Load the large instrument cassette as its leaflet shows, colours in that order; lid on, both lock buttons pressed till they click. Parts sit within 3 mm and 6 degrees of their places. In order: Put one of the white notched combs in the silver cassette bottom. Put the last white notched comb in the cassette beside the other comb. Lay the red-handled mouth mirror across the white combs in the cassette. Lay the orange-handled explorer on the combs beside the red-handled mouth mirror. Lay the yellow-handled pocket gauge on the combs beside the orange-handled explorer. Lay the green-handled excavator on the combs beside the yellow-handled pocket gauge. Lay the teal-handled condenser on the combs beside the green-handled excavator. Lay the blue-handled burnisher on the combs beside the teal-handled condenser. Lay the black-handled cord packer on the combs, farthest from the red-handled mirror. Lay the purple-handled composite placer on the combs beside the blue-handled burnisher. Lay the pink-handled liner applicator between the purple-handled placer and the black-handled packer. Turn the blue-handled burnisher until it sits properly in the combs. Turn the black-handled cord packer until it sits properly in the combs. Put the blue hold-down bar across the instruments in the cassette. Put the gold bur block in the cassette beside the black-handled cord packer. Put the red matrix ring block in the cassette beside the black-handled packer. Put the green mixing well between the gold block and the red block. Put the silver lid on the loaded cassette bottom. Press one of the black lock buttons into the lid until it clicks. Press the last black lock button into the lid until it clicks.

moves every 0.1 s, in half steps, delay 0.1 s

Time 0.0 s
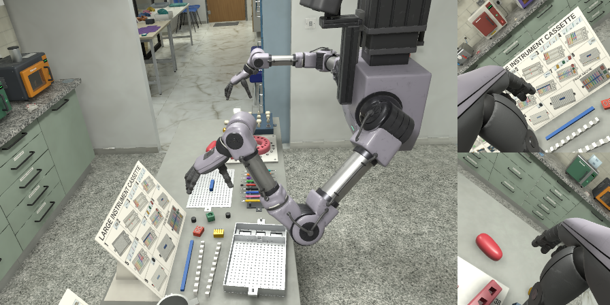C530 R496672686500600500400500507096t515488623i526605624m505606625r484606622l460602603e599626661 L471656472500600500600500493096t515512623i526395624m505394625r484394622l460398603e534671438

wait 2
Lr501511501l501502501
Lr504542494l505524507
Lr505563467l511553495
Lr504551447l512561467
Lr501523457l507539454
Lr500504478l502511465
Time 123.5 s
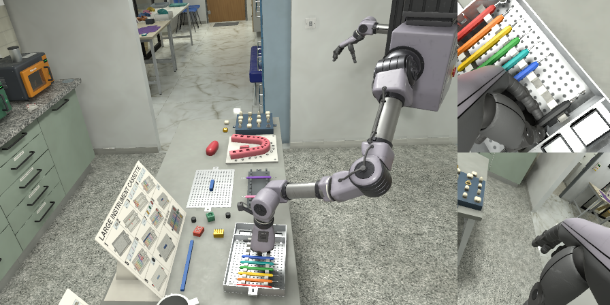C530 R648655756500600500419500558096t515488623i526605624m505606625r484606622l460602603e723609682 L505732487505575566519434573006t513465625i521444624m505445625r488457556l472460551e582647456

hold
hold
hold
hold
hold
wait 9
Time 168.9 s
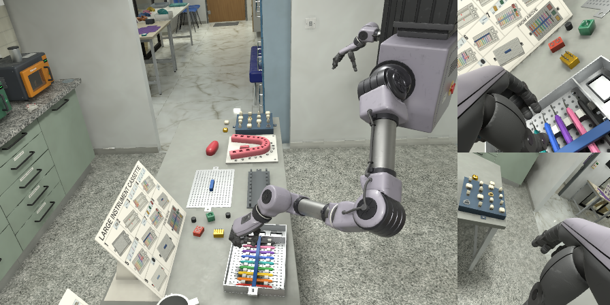C530 R639655721500600500422500562096t515488623i526605624m505606625r484606622l460602603e710609643 L493720476504600498599496485032t515476624i523430625m505430625r489460566l473462559e574650419

L422500597499492491500
L426500594501492492500
L427504588501492492500
L442514569500492494500
L467528544499496496500
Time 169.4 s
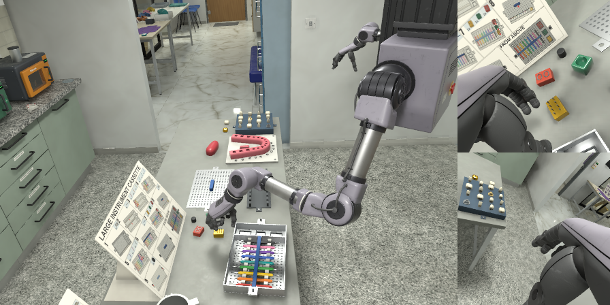C530 R639655721500600500422500562096t515488623i526605624m505606625r484606622l460602603e710609643 L474720501513599499599487492046t515484624i523422625m505423625r489460566l473462560e563673458

L488532519
hold
hold
hold
hold
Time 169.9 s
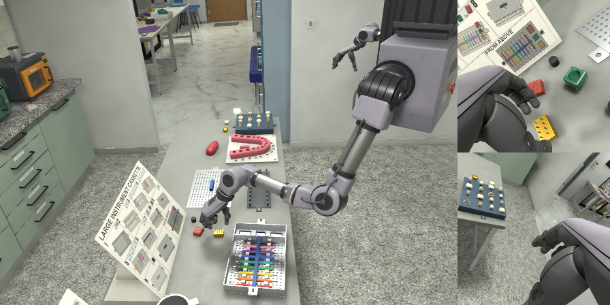C530 R639655721500600500422500562096t515488623i526605624m505606625r484606622l460602603e710609643 L469725507515599499599485493046t515484624i523422625m505423625r489460566l473462560e560675470

L499516496
L498530493
L500536494
L501532498
L500526500
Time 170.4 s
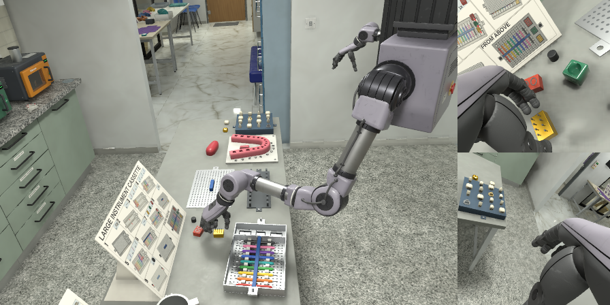C530 R639655721500600500422500562096t515488623i526605624m505606625r484606622l460602603e710610643 L469730506515599499599485493046t515484624i523422625m505423625r489460566l473462560e560675470

L500520500
hold
hold
hold
Lt500496500i500503500m500504500
Lt500494500i500504500m500505500
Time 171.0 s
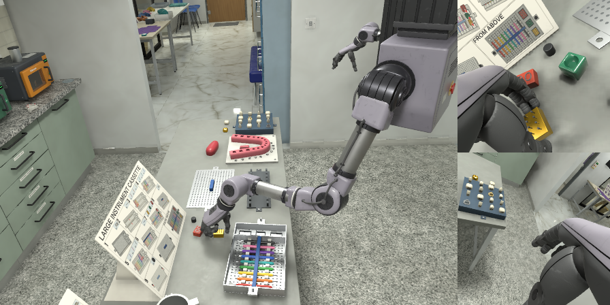C530 R639655721500600500422500562096t515488623i526605624m505606625r484606622l460602603e710610643 L469734506515599499599485493046t515484624i523422625m505423625r489460566l473462560e561675471

Li500504500m500505500
Lt500496500i500504500m500505500
Lt500501500i500504500m500501500
Li500504500
Lt500498500i500499500m500502499
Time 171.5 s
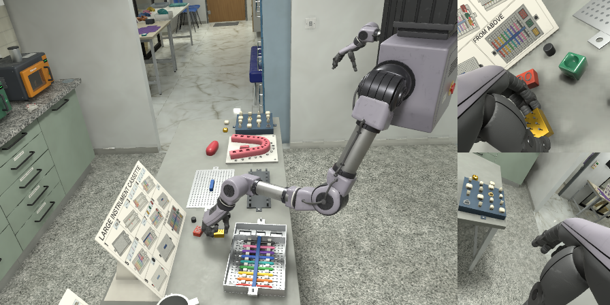C530 R639655721500600500422500562096t515488623i526605624m505606625r484606622l460602603e710610643 L469734506515599499599485493037t515479624i523428625m505428626r489460566l473462560e561675471

Lt501492499i500500499m500504499r500500499l500500498
Lt501489499i500501500m500505499r500500497
Lt501491499i500503500l500500497
Li500504500m500505499r500500497
L500502500r500500497l500500498
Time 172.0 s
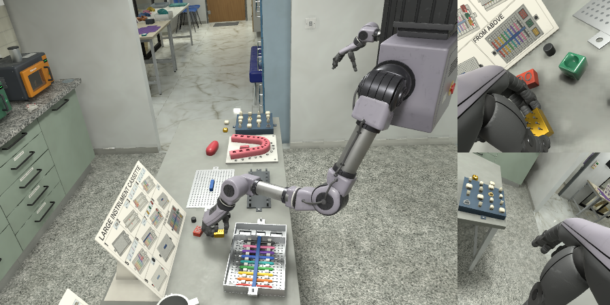C530 R639655721500600500422500562096t515488623i526605624m505606625r484606622l460602603e710609643 L469734506515599499599485493035t515478624i523427625m505428625r489460563l473462558e561675471

Ll500500498
Lr500500497l500500498
hold
L500494500t500492498r500499497l500499498
L500480500
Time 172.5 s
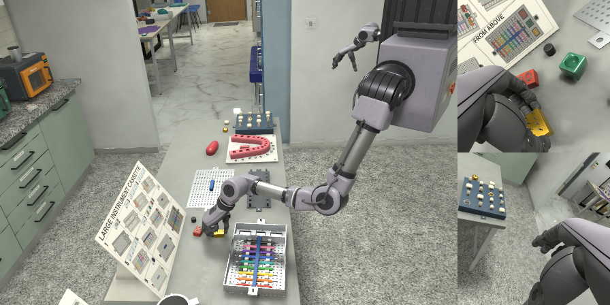C530 R639655721500600500422500562096t515488623i526605624m505606625r484606622l460602603e710609643 L469734506515599499599485493035t515478624i523428625m505429625r489460559l473462555e561675471

L500456500
L503430499r500499498l500499498
L527428496
L568446492499502496500
L605472488498506493500
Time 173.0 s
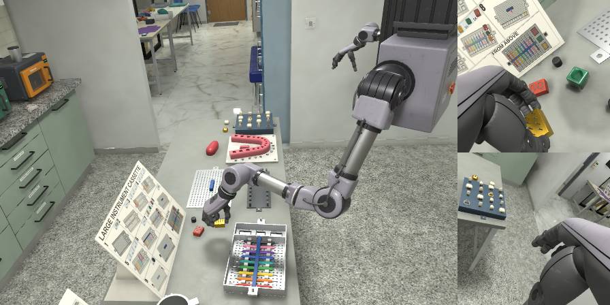C530 R639655721500600500422500562096t515488623i526605624m505606625r484606622l460602603e710609643 L473720505514599499599486493035t515478624i523428625m505429626r488458556l472460552e561674466

L620488486501506492500
L623498483501506492500
L630502483499506491500
L624504486499506491500
L623506485501506492500
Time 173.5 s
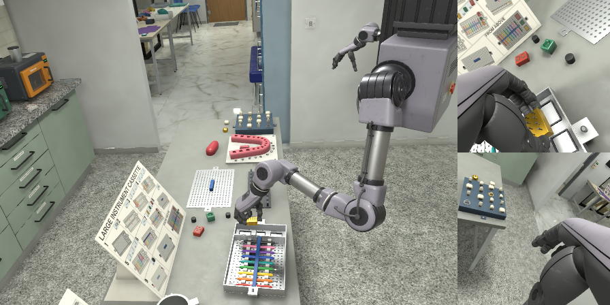C530 R639655721500600500422500562096t515488623i526605624m505606625r484606622l460602603e710610643 L504718501520598497597480488035t515478624i523428625m505429626r488458556l472460552e581675452

L595518487500504494500
L561536493500502494500
L527538500
hold
hold
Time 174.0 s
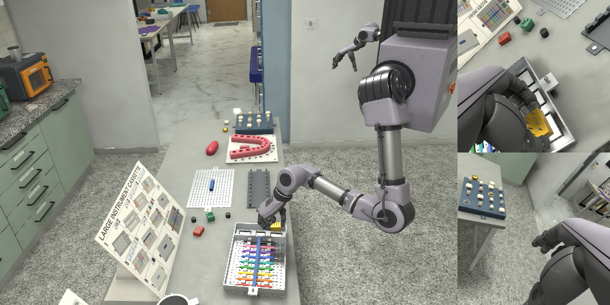C530 R639655721500600500422500562096t515488623i526605624m505606625r484606622l460602603e710609643 L522724499524597496596476486035t515478624i523428625m505429626r488458556l472460552e600675449

L498500499
hold
L500506500497502501500
L497516501493502502500
L497526501489502501500
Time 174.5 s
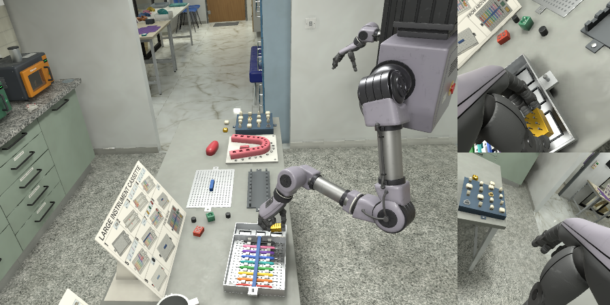C530 R639655721500600500422500562096t515488623i526605624m505606625r484606622l460602603e710609643 L522725499523597495596476486035t515478624i523428625m505429626r488458556l472460552e600675449

L499530502485500501500
L501528503487500502500
L503524505
L500516500
L500506500502500501500
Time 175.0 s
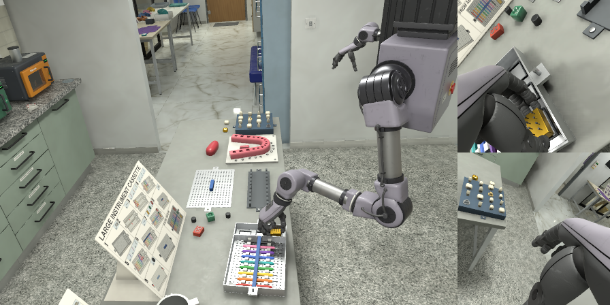C530 R639655721500600500422500562096t515488623i526605624m505606625r484606622l460602603e710609643 L522732499522597487596476487035t515478624i523428625m505429625r488458556l472460552e603678459

L501502503
L501502503503500499500
hold
hold
L500502500t500494499m500503499r500499500l500499499
Lt500498500i500501500m500501500l500500499
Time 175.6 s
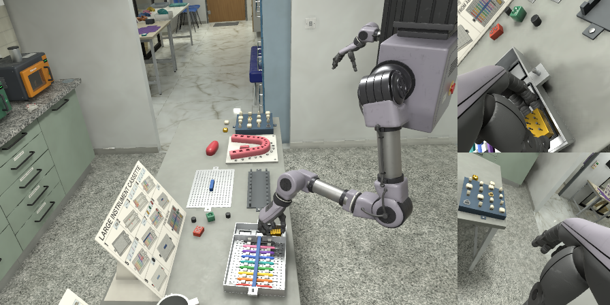C530 R639655721500600500422500562096t515488623i526605624m505606625r484606622l460602603e710610643 L521732500522597488596476487035t515479624i523428625m505430625r488458556l472460552e603678458

L497502501t500501500i500499500m500499500r500501500l500501500
L497500501r500501500l500501501
L500492500i500498500
L500478500t500501500i500498500m500498500
L500464500i500498500m500498500
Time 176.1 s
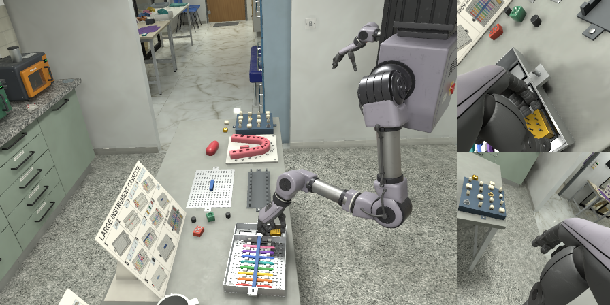C530 R639655721500600500422500562096t515488623i526605624m505606625r484606622l460602603e710610643 L521731500523597488596476487038t515481624i523427625m505428625r488458556l472461552e602678458

L500454500t500501500m500497500r500501504l500501503
L501454498t500504500i500496500m500494500r500501505l500501505
L500460500r500500507
L500476500i500497500r500501506l500501504
Lr500501505l500501503
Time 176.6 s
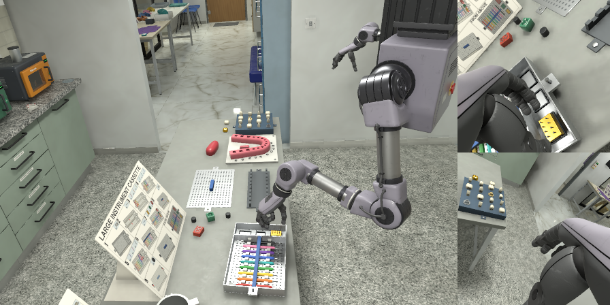C530 R639655721500600500422500562096t515488623i526605624m505606625r484606622l460602603e710609643 L521721500523597488596476487046t515484624i523423625m505423625r489459561l473462556e601678456

Li500499500
hold
B501500499
B508503489
B520508472
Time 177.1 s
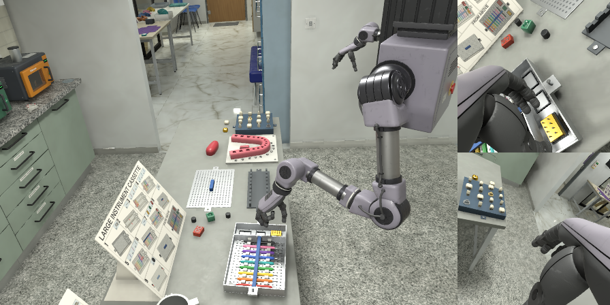C530 R639655721500600500422500563096t515488623i526605624m505606625r484606622l460602603e710609643 L521720500523597488596476487048t515485624i523422625m505422625r489460566l473463559e600678456

B532512455
B538514447
B536514450
B525510464
B511505483
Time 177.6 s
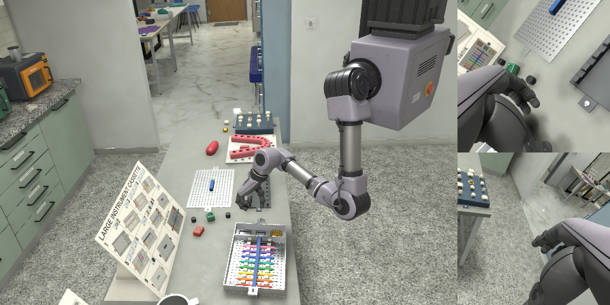C530 R654655724500600500433500574096t515488623i526605624m505606625r484606622l460602603e712609636 L502720525520597484593476472048t515485624i523422625m505421625r489460566l473463559e576678468

hold
hold
hold
hold
hold
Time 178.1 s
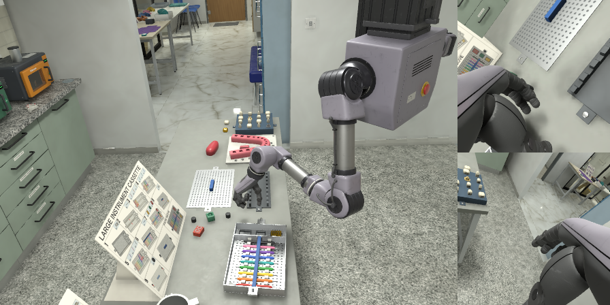C530 R656655724500600500434500575096t515488623i526605624m505606625r484606622l460602603e712609634 L501720527520597484592476470048t515485624i523422625m505421625r489460566l473463559e571678470

L486500496502512500500
L471500492502528502500
L452498483504544503500
L440500480506556503500
L431498476506564503500
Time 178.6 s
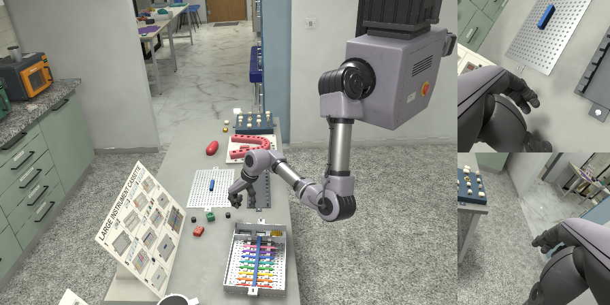C530 R656655724500600500434500575096t515488623i526605624m505606625r484606622l460602603e712610634 L494720525515597482583478449048t515485624i523422625m505421625r489460566l473463559e562674461

L428498478508568501500
L428500478508568499500
L427500474508568499500
L425498474510568499500
L425498476508568497500
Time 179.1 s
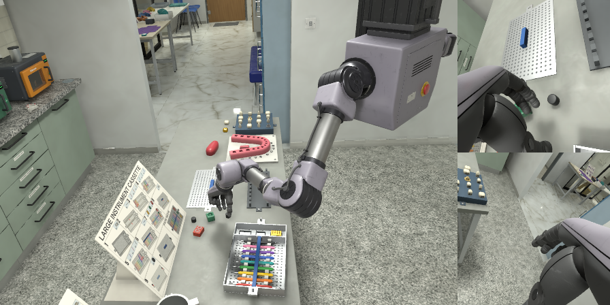C530 R656655724500600500434500575096t515488623i526605624m505606625r484606622l460602603e712610634 L475720518503598482538482409048t515485624i523422625m505421625r489460566l473463559e532651443

L423498475508568497500
L422498477508568497500
L425498476506566497500
L436504479505560495500
L455522486505544497500
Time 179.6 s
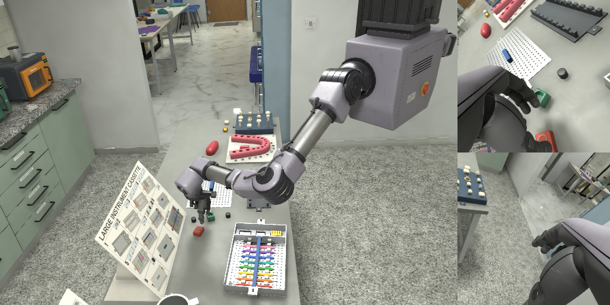C530 R656655724500600500434500575096t515488623i526605624m505606625r484606622l460602603e712610634 L455720512496599489480488403048t515485624i523422625m505421625r489460566l473463559e516645452

L476536495502526498500
L494530497
L498512500498504500500
hold
hold
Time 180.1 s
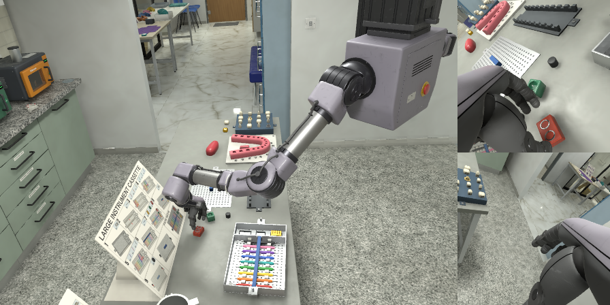C530 R656655724500600500434500575096t515488623i526605624m505606625r484606622l460602603e712609634 L450725511496600492463491408048t515485624i523422625m505421625r489460566l473463559e512652466

hold
hold
hold
L502500498
hold
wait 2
